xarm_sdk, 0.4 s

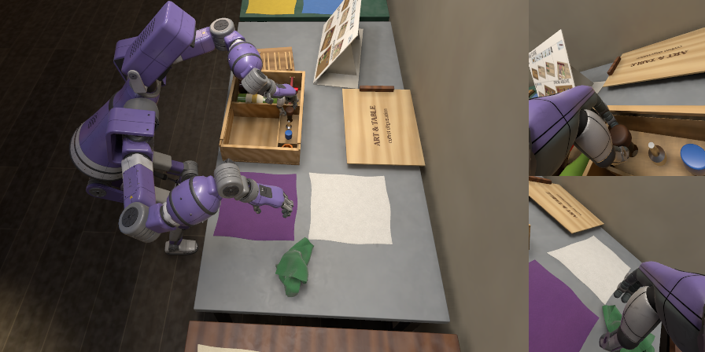R 488 -470 183, 0 0 -100, 100 0 0, 60, tips 15 9 124, 21 84 125, 4 84 125, -12 85 122. L 611 3 93, 13 -7 -99, -89 -45 -9, 16, tips 14 -25 124, 15 -67 125, 6 -45 63, -10 -43 55. Base. Camera 451 -1043 1202, 2 56 -83, 99 -10 -4
right.set_servo_cartesian([488.1, -470.3, 183.5, 179.9, 0.1, 89.9])
right.set_gripper_position(527)
right.move_thumb(14.9, 9.4, 124.4)
right.move_index(20.8, 83.9, 125.4)
right.move_middle(3.9, 83.9, 125.2)
right.move_ring(-12.3, 84.8, 121.5)
left.set_servo_cartesian([610.8, 3.3, 92.8, -174.8, -6.8, -63.8])
left.set_gripper_position(145)
left.move_thumb(14.2, -24.9, 124.1)
left.move_index(14.7, -67.4, 125.3)
left.move_middle(6.2, -45.2, 62.7)
left.move_ring(-9.9, -43.2, 55.4)
base.move(0.0, 0.0, 0.0)

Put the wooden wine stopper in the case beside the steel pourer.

right.set_servo_cartesian([487.9, -470.1, 183.4, 179.9, 0.1, 89.9])
right.set_gripper_position(531)
right.move_thumb(15.0, 9.1, 124.4)
right.move_index(20.7, 83.4, 125.4)
right.move_middle(3.9, 83.5, 125.4)
right.move_ring(-12.3, 84.2, 121.5)
left.set_servo_cartesian([611.4, 5.0, 81.5, -175.5, -8.6, -63.7])
left.set_gripper_position(10)
left.move_thumb(15.2, -41.9, 119.2)
left.move_index(17.5, -50.9, 120.6)
left.move_middle(6.2, -44.8, 62.8)
left.move_ring(-9.9, -43.2, 55.3)
base.move(0.0, 0.2, 0.0)
